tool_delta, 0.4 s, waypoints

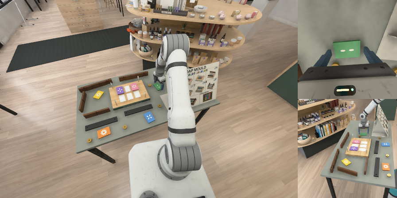R 85 717 689, 0 100 0, 51 0 -86, 96. Base. Camera 1563, 0 80 60, 100 0 0

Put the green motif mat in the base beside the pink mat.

R500500509500500500500 B500500500
